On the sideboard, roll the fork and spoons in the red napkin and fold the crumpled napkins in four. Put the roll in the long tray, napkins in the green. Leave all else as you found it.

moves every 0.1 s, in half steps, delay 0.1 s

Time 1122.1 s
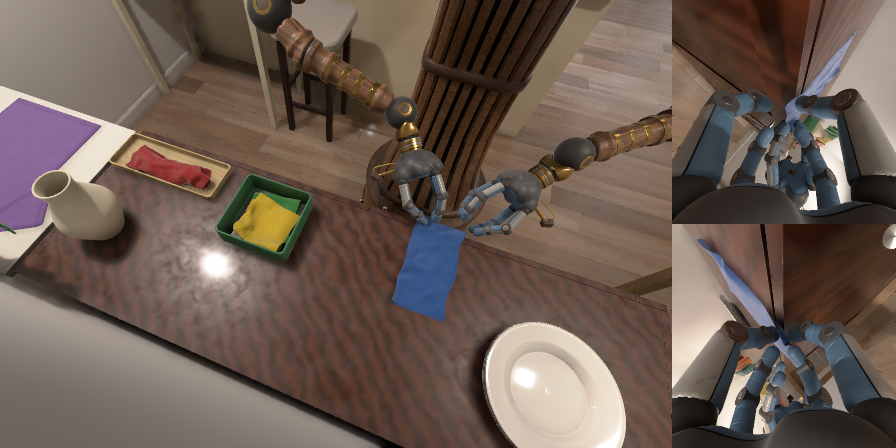C561 R570683356528551419582530548019t500480678i520500678m500519678r480500678e466610463 L598683353423551461526469408049t500534679i534500679m500465679r466500679e749629416

Rt500506498m500491496r508500496
Ri495500498
Rt500501500i497500499m500499500r501501500
Rt500499500i499500500m500501501r499501501
Rt500502499i495500498m500497499r503501499
Rt500503498i494500497m500495497r504501498
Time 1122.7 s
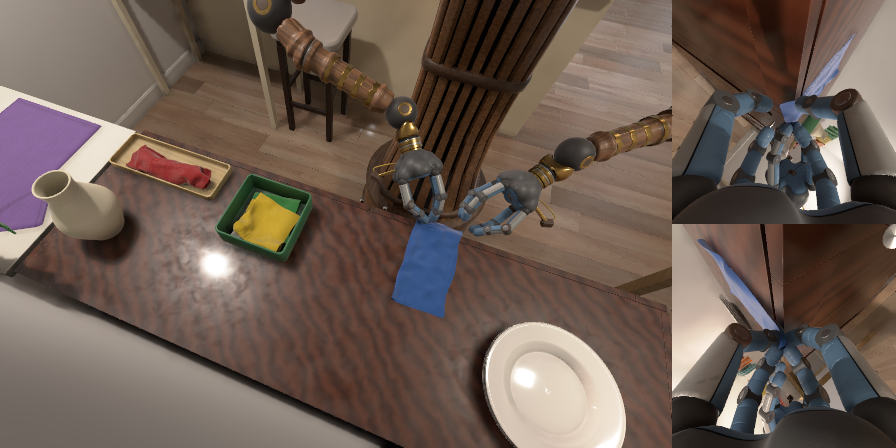C561 R570683356528551419582530548007t500485676i515500676m500512675r487499675e466610463 L598683353423551461526469408049t500534679i534500679m500465679r466500679e749629416

hold
Rt500503499
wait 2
Rr504501498
hold
Rt500503498
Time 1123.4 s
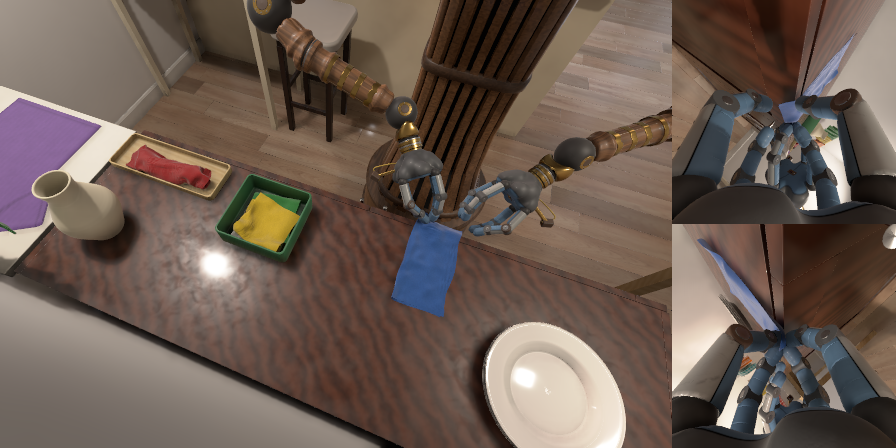C561 R570683356528551419582530548005t500486676i514501675m499511675r488499675e466610463 L598683353423551461526469408049t500534679i534500679m500465679r466500679e749629416

L498498498
L496500493500502502500
L493502489503506503500
Rt500503499 L490502484503508505500t500501500r499500500
L489502480501510506500
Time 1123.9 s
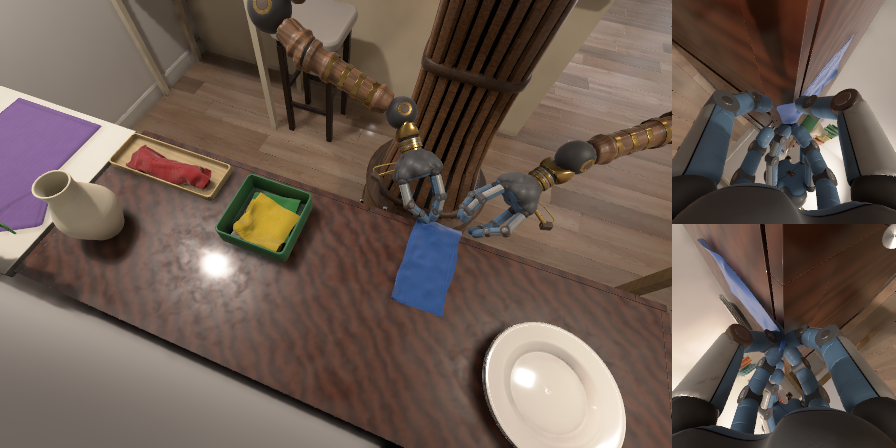C561 R570683356528551419582531548005t500487676i514501675m500511675r488499675e466610463 L597683351422550463525471408049t500534679i534500679m500465679r466500679e749628412

L488502482502510508500
Ri494499497 L487500487501506506500
Rm500495498 L485500495500504502500
L482496500
